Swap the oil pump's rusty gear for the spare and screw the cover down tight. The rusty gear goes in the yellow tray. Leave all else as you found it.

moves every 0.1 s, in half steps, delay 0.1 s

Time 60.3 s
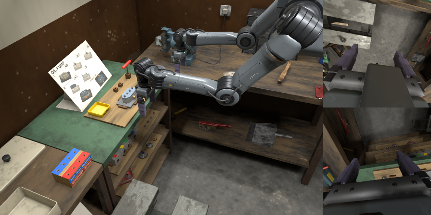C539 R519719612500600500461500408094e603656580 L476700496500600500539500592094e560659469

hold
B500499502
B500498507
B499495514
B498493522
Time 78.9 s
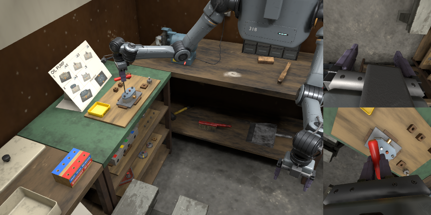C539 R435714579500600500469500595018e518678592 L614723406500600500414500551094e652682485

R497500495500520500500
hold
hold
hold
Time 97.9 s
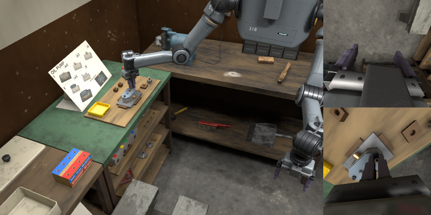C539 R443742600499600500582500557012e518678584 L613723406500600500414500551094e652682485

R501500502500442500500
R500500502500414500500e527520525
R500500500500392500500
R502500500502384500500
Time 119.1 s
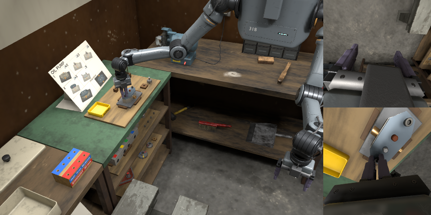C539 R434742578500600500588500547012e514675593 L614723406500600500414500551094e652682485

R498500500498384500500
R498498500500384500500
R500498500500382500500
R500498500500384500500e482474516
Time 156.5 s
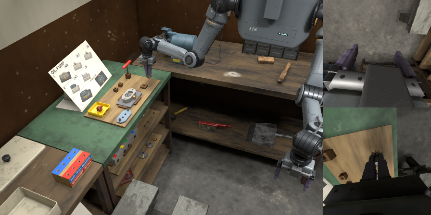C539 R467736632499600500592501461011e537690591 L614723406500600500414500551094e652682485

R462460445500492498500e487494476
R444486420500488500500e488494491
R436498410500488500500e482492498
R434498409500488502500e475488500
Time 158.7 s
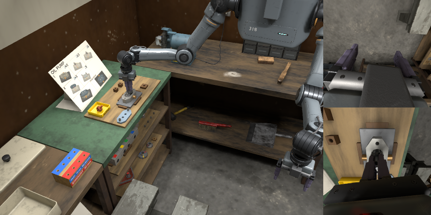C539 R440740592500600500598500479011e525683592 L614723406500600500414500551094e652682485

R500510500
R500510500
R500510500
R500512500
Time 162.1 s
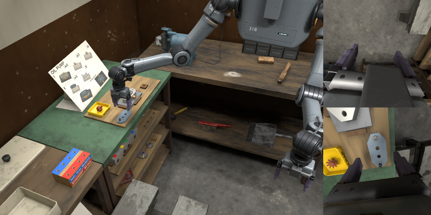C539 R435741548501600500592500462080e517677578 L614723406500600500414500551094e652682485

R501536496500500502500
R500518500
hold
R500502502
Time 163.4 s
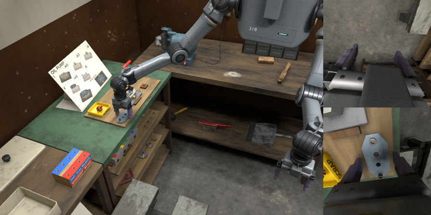C539 R435755547500600500592500461077e514674578 L614723406500600500414500551094e652682485

hold
hold
R500500500500500500460
R500502500500500500460
R500500500500500500460
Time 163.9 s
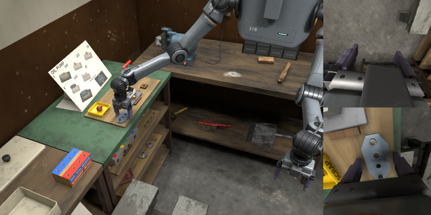C539 R435756547500600500592500461077e513673578 L614723406500600500414500551094e652682485

hold
hold
R500500500500500500460
R500500500500500500490
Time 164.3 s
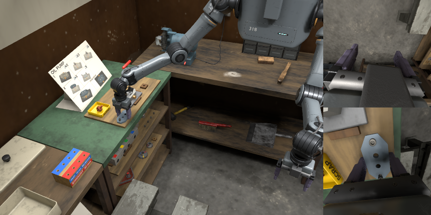C539 R435756547500600500592500461058e513673578 L614723406500600500414500551094e652682485

R500500500500500500490
R500500500500500500490
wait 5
R500486500
R500470500
R499448498
R498430500
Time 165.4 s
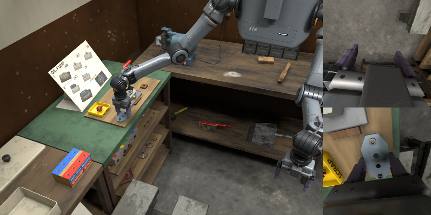C539 R435753547500600500592500461057e515674578 L614723406500600500414500551094e652682485

R500426510
R502432525
R506452557
R509474587
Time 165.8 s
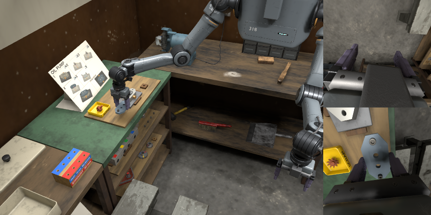C539 R435738550499600500592500461057e518677578 L614723406500600500414500551094e652682485

R511490606500502498500
R509498612
R508500607
R509500595
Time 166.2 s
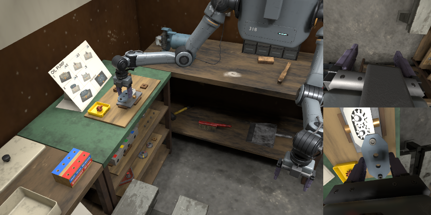C539 R437735572500600500592500460057e522681583 L614723406500600500414500551094e652682485

R507502570
R503510544
R500516523
R502520509
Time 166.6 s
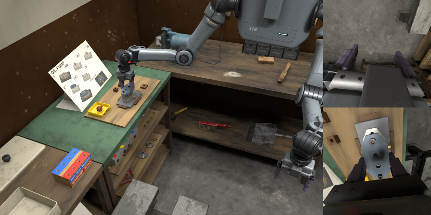C539 R438736588500600500592500460057e524682589 L614723406500600500414500551094e652682485

R500514502
hold
R498498500
hold
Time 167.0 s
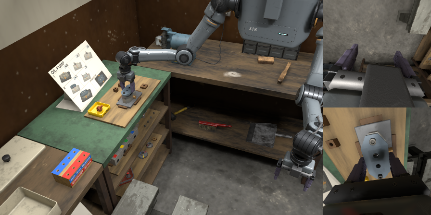C539 R438739589500600500592500460057e524683591 L614723406500600500414500551094e652682485

hold
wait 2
R500500500500502500500
R500502498
R500506498
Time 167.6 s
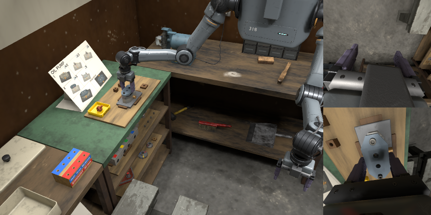C539 R438739589500600500591500460057e524683590 L614723406500600500414500551094e652682485

R500510500
R500510502
R500510500
R498510500
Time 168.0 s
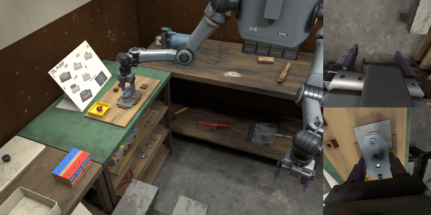C539 R438741589500600500592500460057e524683591 L614723406500600500414500551094e652682485

R498510501
R500510502
R500510500
R500508500
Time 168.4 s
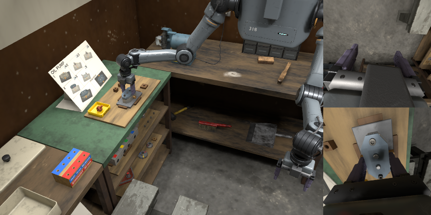C539 R438744589500600500591500460057e524683593 L614723406500600500414500551094e652682485

R500508500
hold
R500498500
hold
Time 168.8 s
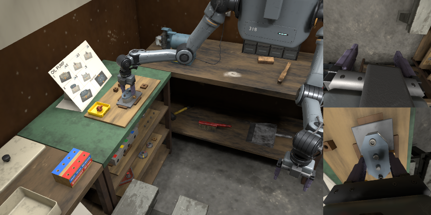C539 R438745589500600500592500460057e524683593 L614723406500600500414500551094e652682485

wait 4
R500500500500500500513
hold
hold
hold
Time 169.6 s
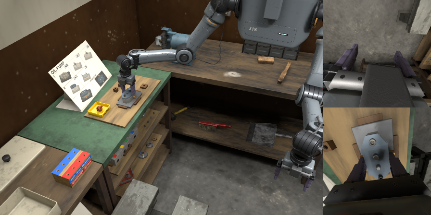C539 R438745589500600500591500460057e524682593 L614723406500600500414500551094e652682485

R500500498
R500490498
R500476500500498500460
R499468498500482500460
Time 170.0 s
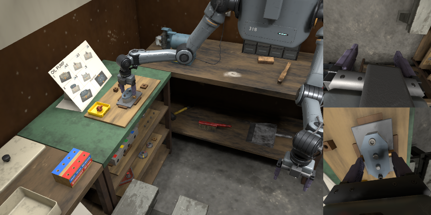C539 R438744589500600500591500460070e524683593 L614723406500600500414500551094e652682485

R497466495500460500460
R494476492500432500460
R493490488500408500468
R495498486500396500500
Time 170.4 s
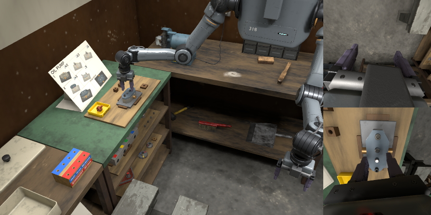C539 R438737588500600500599500489039e522681590 L614723406500600500414500551094e652682485

R495498488500394500500
R493500488500394500500e472476514
R493500486498396500500e482484508
R495500486499394498500e487488503
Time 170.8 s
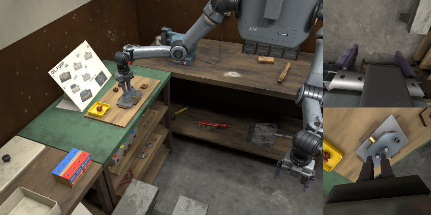C539 R436737585499600501576500565021e516676593 L614723406500600500414500551094e652682485

R495500486500394500500e492490500
R493500486500394500500e491492502
R495502488500394500500e489492501
R493500488500394500500e486486507
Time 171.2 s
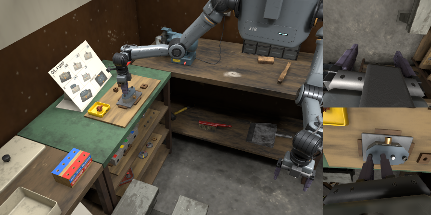C539 R435737582500600500505500600021e514674594 L614723406500600500414500551094e652682485

R493500486500396500500e478476515
R493502486500402500500e475472518
R494506490500410500500
R498514493498438500500
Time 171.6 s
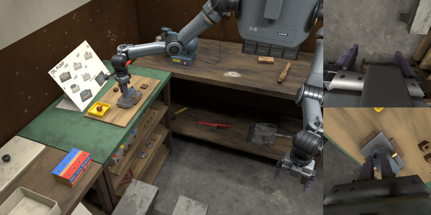C539 R434737579500600501432499573021e509669596 L613723406500600500414500551094e652682485

R499520498498470500479
R500516498
R500506500500498500500
hold
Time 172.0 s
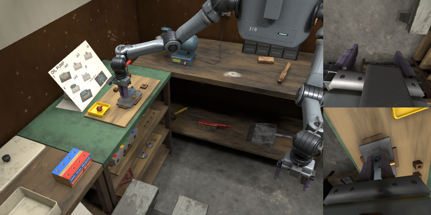C539 R433741578500600500413500549021e507667599 L614723406500600500414500551094e652682485

hold
hold
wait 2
R498500501
R498500501500506500500
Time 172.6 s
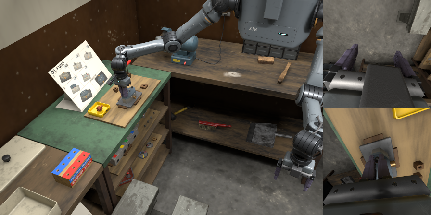C539 R433741578500600500413500549012e507667598 L614723406500600500414500551094e652682485

R498500501500530500500
R498500501500560502500
R498500501500590502500
R498500501500610500500e526532478
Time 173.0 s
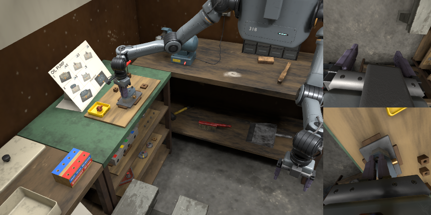C539 R433741578500600500426500568012e508668598 L614723406500600500414500551094e652682485

R498500501502616500500
R498500501502618500500
R498500501500620500500
R498500500500618502500
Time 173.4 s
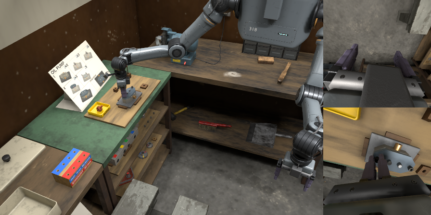C539 R433741578500600500503500600012e514675593 L614723406500600500414500551094e652682485

R498500500500618502500
R498500500500618500500
R498500500500618500500
R498500500500618502500
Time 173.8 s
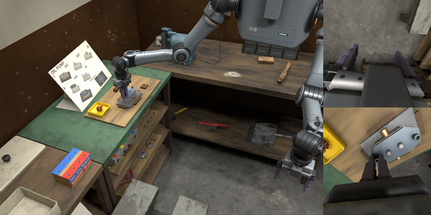C539 R433741578500600500580499560012e520680589 L614723406500600500414500551094e652682485

R498500500500618502500
R496502499500618500500
R496502499500618500500
R496502499500618502500
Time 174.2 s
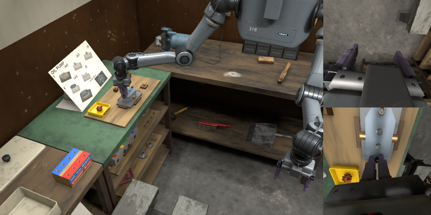C539 R434741578501600500597499475012e523682586 L614723406500600500414500551094e652682485

R496502499500618502500
R496502499501618502500
R496502499501618502500e492492484
R496502499500618502500
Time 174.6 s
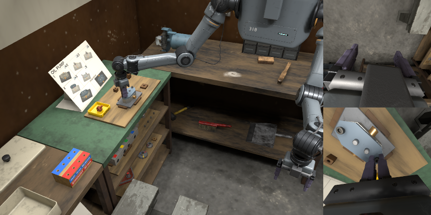C539 R434741578501600500541500409012e523682584 L614723406500600500414500551094e652682485

R496502499500618502500
R496502501500618502500
R496502501500618502500
R496502501501618502500
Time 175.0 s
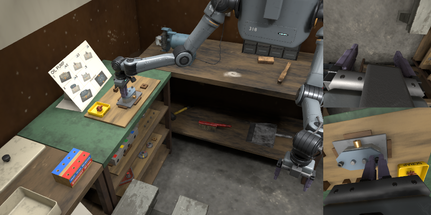C539 R434741578501600500454500411012e520679580 L614723406500600500414500551094e652682485

R496502501501618502500
R496502501500618502500
R496502501500618502500
R496502501500618502500
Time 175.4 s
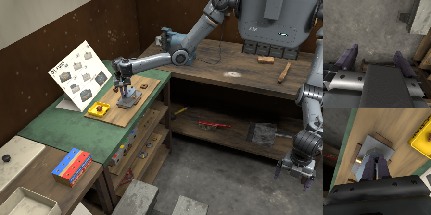C539 R434741578500600500402500481012e514673575 L614723406500600500414500551094e652682485

R498502501500618502500
R498502501501618502500
R498502501502618500500
R498502501500618500500
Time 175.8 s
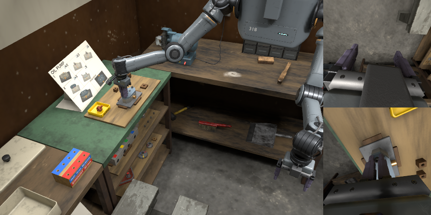C539 R433741578500600500424500564012e509666568 L614723406500600500414500551094e652682485

R498502501500618502500e489480487
R498502501500618502500
R498500501500618500500
R498502500500616500500
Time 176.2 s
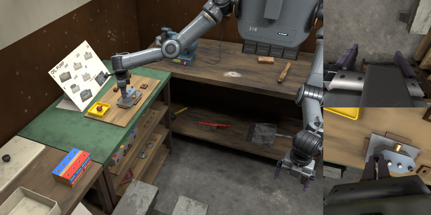C539 R433741578500600500503500600012e505660564 L614723406500600500414500551094e652682485

R498502500502598500500
R498502500502576500510
R498500500500544502509
hold
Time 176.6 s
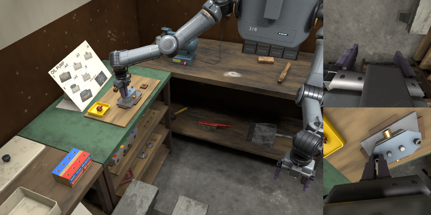C539 R433741578501600500570499572012e503655563 L614723406500600500414500551094e652682485

hold
hold
hold
hold
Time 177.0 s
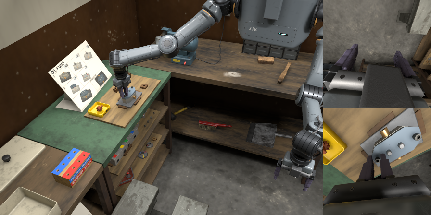C539 R433741578500600500574500567021e503655562 L614723406500600500414500551094e652682485

hold
hold
R500502500500470500500
R500502500500436500500e508516508
R500500500500410500500
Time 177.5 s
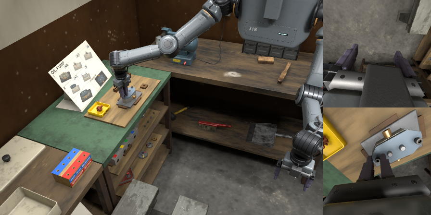C539 R433741578500600500562500578021e503656562 L613723406500600500414500551094e652682485

R502500500500394500500
R500500500500386500500
R500500500500384500500
R500500500500384500500e515528516
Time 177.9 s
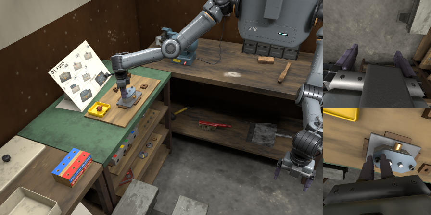C539 R433741578500600500485500599021e506660564 L614723406500600500414500551094e652682485

R500502500500384500500
R500502502500384500500
R498500500498384500500
R500500500498384500500e526536529
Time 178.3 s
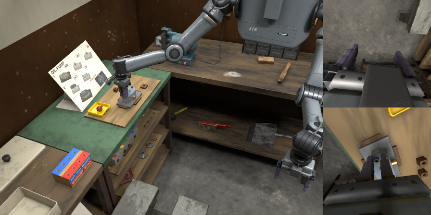C539 R433741578500600500413500550021e509666568 L614723406500600500414500551094e652682485

R500500502500384500500
R502502500500384500500
R500500500498386500500
R500500500498386500500
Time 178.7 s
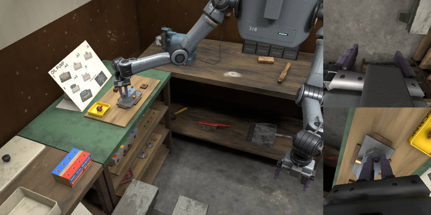C539 R433741578500600501407500463021e515674575 L614723406500600500414500551094e652682485

R500500500500384502500
R500500500500384502500
R500500500498386500500
R498500501498386500500
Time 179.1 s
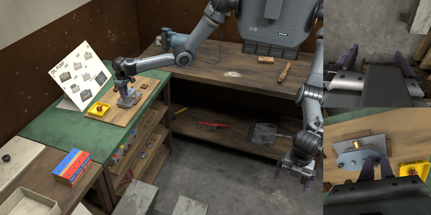C539 R433741578500600500471500404021e520679580 L614723406500600500414500551094e652682485

R500500500500384500500
R502502500500384500500
R500500500500386500500
R498500500498384500500
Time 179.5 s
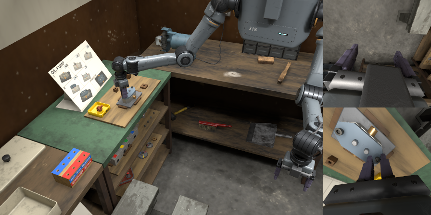C539 R433742578500600501557500418021e523682584 L614723406500600500414500551094e652682485

R498500500498384500500
R500500500500386502500
R500500500500386500500
R500500500500384500500
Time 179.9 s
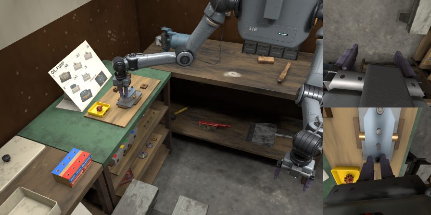C539 R433742578500600501600500492021e523682586 L614723406500600500414500551094e652682485

R498498500498384500500
R500500500498384500500
R500500500500386500500
R500500500500384500500e480484514
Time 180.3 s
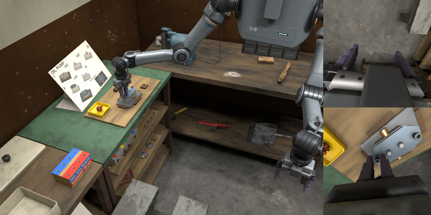C539 R433741578500600500568500573021e520679589 L614723406500600500414500551094e652682485

R500500500500384498500
R500500498500386500500
R498498500498386500500
R500500502499384498500e467468525
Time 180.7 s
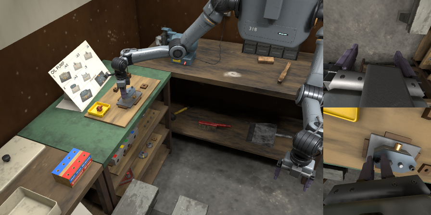C539 R433741578499600501485499599021e514675593 L614723406500600500414500551094e652682485

R500500502500386500480
R502500500500404500500
R502500500500428498500
R500500500499460498500
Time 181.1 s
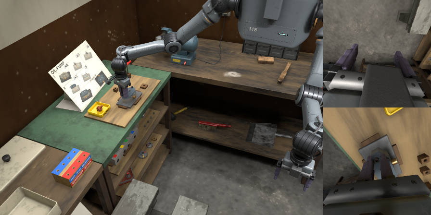C539 R433742578500600501419499559020e508668598 L614723406500600500414500551094e652682485

R498498500498488500500
hold
hold
hold
hold
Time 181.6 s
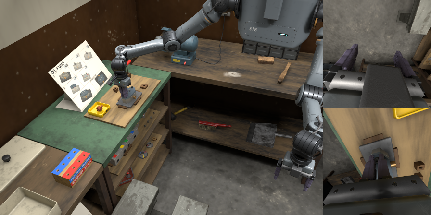C539 R434742578500600500413500549012e506666599 L614723406500600500414500551094e652682485

R498498501500530500500e510512492
R498498501500564500500
R496498499501590502500
R496498499502608500500e528530478
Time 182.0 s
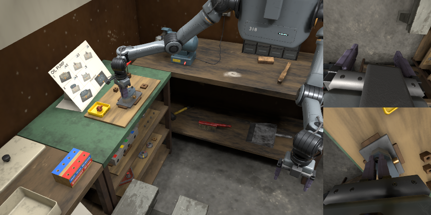C539 R434742578500600500433500575012e508668598 L614723406500600500414500551094e652682485

R496498499500614500500
R498498500500616502500
R498498500500618502500
R498500500500618500500
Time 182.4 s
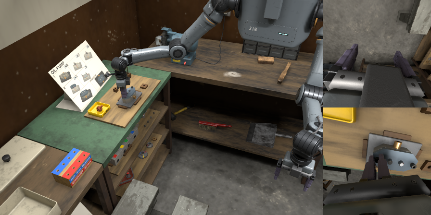C539 R434742578500600500515500599012e514675593 L614723406500600500414500551094e652682485

R498500500500616500500
R498500500500616502500
R498500500500616500500
R498500500500616500500
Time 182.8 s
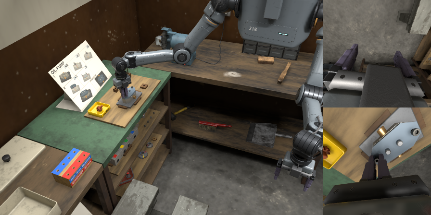C539 R434742578500600500587500550012e520679589 L614723406500600500414500551094e652682485

R498500500500616500500
R498500500500616500500
R498500500502616500500
R498500500500614500500
